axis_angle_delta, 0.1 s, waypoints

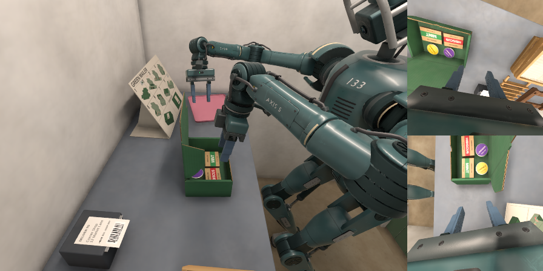R 540 -205 203, -6 37 -93, 98 22 3, 51. L 480 166 236, 18 0 -98, -1 100 0, 50. Base. Camera 545 628 615, -2 -81 -58, -100 1 2

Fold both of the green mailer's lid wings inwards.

right position: 5.9 2.2 0.7; rotation: 0.50 0.31 -0.81 14.8
left position: 5.5 -4.5 0.6; rotation: -0.11 -0.98 0.16 2.1
base: 0.0 0.0 0.0
